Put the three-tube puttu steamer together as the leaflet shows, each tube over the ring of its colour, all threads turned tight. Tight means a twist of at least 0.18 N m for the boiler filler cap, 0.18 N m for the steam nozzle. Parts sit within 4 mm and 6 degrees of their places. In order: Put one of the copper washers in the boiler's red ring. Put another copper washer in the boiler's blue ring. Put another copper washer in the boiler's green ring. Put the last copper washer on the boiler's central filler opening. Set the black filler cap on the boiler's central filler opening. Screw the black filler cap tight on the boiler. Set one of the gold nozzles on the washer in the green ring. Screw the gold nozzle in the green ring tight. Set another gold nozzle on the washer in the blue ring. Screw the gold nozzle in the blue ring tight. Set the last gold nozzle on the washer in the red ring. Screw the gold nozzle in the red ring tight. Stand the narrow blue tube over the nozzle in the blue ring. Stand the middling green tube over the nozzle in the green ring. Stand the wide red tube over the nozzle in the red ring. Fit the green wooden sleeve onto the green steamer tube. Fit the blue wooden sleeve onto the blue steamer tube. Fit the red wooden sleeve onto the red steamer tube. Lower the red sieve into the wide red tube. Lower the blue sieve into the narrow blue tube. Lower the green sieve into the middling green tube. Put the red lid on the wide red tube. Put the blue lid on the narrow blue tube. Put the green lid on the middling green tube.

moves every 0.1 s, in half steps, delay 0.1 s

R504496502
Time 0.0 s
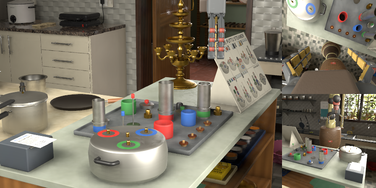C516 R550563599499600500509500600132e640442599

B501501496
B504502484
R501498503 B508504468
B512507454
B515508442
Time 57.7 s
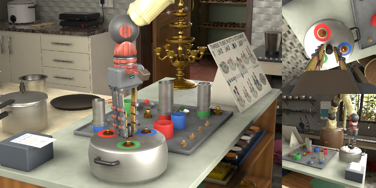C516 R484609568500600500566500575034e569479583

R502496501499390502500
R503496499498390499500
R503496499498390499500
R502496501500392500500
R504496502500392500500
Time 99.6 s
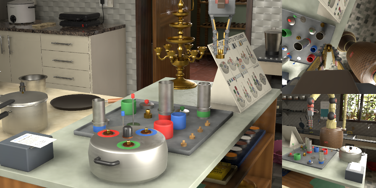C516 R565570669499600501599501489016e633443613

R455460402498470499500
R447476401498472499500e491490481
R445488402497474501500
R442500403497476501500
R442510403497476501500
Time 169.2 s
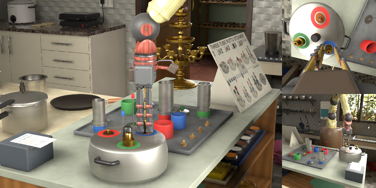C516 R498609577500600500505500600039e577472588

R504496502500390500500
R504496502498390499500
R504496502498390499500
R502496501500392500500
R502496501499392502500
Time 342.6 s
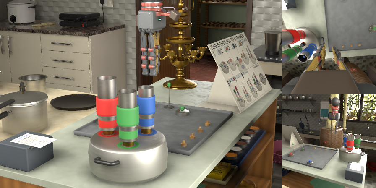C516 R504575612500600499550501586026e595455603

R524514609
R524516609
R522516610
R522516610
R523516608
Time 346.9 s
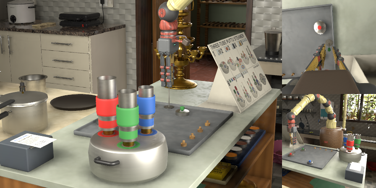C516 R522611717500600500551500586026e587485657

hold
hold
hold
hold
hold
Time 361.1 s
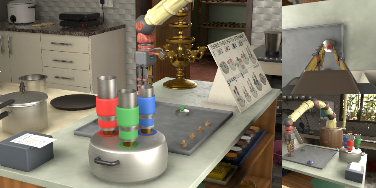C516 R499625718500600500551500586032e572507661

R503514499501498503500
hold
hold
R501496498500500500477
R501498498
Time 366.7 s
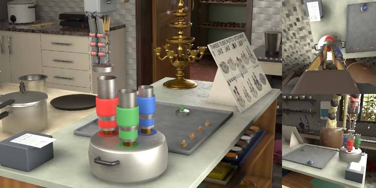C516 R468559576500600500551500586015e572471588

hold
hold
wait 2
R505496502
R507496503
hold
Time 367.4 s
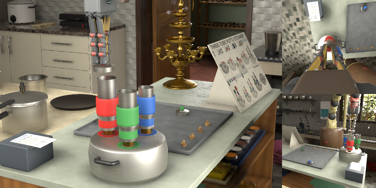C516 R468559576500600500550500586015e572471588

hold
R504496502
hold
R504496500
R510498498
R512502497
R514502497
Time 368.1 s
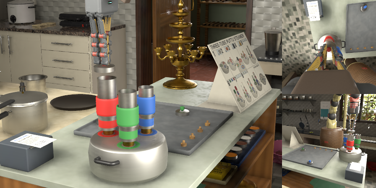C516 R469559576500600500550500586015e572470588

R510504498
R504506500
R502508501
R504506502
R504506500
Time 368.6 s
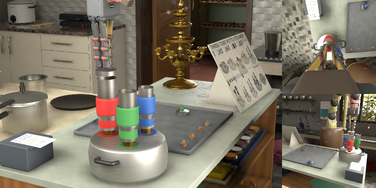C516 R470562576500600500550500586015e573470588

R506506501
R504508500
R504508502
R504508502
R504508502
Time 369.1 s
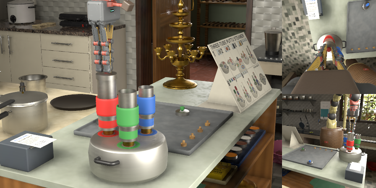C516 R470565576500600500550500586015e572470588

R504506502
R504506500
R504502500
hold
R504496502
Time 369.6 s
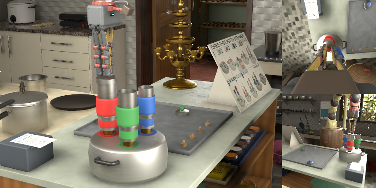C516 R470567576500600500550500586015e572471588

hold
R504496502500500500511
hold
hold
hold
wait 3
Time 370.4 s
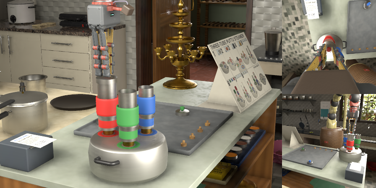C516 R470567576500600500550500586026e572471588

hold
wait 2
R504478502500500500505
R504460506
R499452532
R496464564
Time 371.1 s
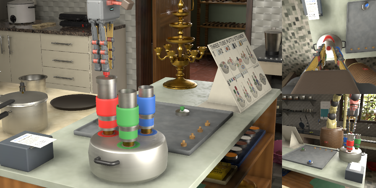C516 R470562577500600500550500586026e573470588

R492494588
R490524598
R489546600
R491548596
R494552593
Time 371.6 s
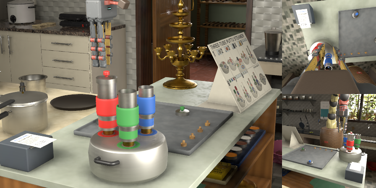C516 R467567601500600500551500586031e570472598

R494550593
R493552595
R491554594
R491556594
R492554593
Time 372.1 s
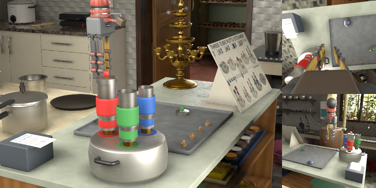C516 R463582626500600500551500586031e564481610

R492552593
R492552593
R492556593
R492562588
R492568584
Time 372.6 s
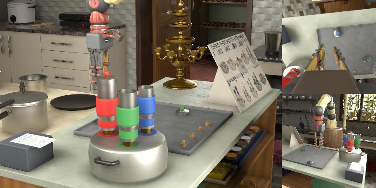C516 R460598651500600500551500586031e557495623

R493572576
R496572559
R499568541
R502552520
R504534506
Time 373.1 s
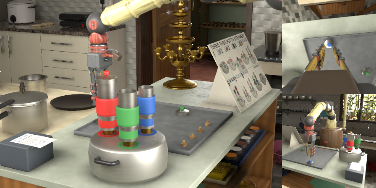C516 R458617667501600500550500586031e552514633

R504516500
R504508500
hold
hold
hold
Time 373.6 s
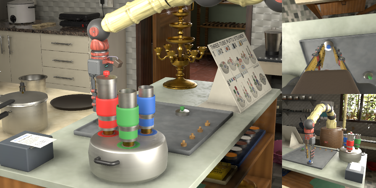C516 R458622668500600500550500586031e551517633

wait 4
R505496498
hold
hold
hold
R503512499
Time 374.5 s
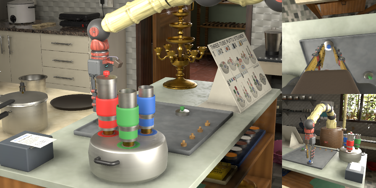C516 R458622667500600500550500586031e552517633

R503528499
R505536498
R504530500
R504514500
hold
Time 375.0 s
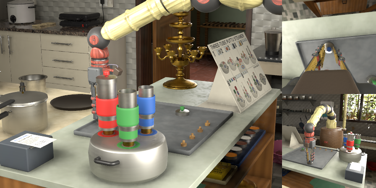C516 R457629667500600500551500586031e550522634

hold
R506496501500500500478
hold
hold
hold
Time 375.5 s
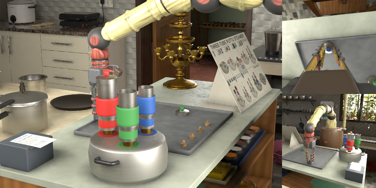C516 R458629667500600500551500586031e550522634

hold
hold
hold
hold
hold
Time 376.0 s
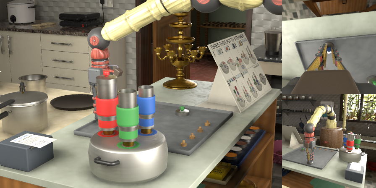C516 R458629667500600500551500586016e550522634

R503496499500500500493
R503496499500500500504
R504496500
hold
hold
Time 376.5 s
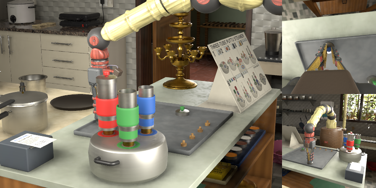C516 R457629667500600500551499586015e550522634

hold
hold
hold
R505478498
R508458492499502502500
R513434475
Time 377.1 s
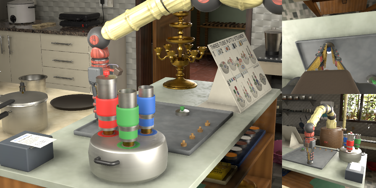C516 R458627667500600500551500586015e551521633

R521422457
R529416438
R534420427
R536426422
R535430419
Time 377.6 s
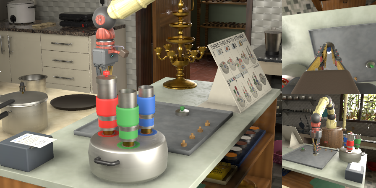C516 R464608653499600501551500586015e557499626

R536432418
R537434416
R539436415
R539436415
R538438412
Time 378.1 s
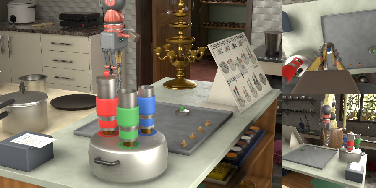C516 R474592630499600500551500586015e568480614

R538438412
R538440412
R538440412
R538442412
R541444411
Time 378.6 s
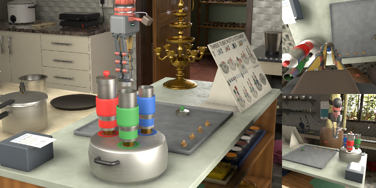C516 R484577607499600500551500586015e580466602

R542446409
R539450410
R537458416
R534472427
R523490451
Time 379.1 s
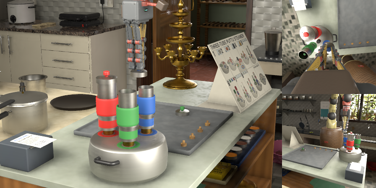C516 R494565583499600500551500586015e591457593

R514506473
R507510490
R503506497
hold
hold
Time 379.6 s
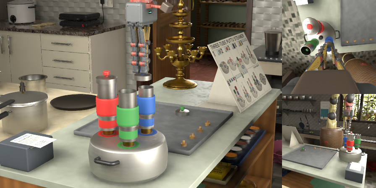C516 R496567578500600500551500586015e592456590

hold
hold
hold
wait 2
R504498502
R503498503
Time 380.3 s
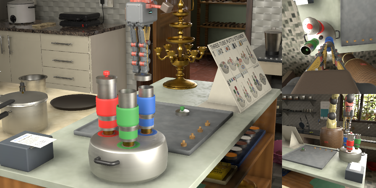C516 R496566578500600500551501586015e592456590

hold
hold
hold
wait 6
R507498499
R511500496
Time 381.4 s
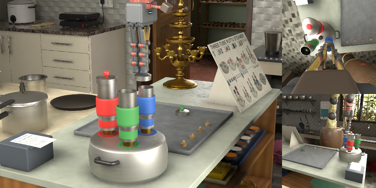C516 R496567578500600500551501586015e592456590

R512500497
R512500497
R510504498
R506506501
R504508502
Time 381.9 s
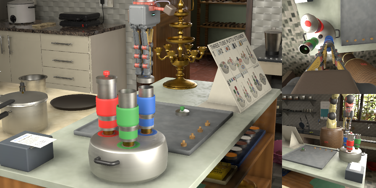C516 R498568577500600500551501586015e593456590

R504508502
R504508500
R504506500
R504506502
R504508502
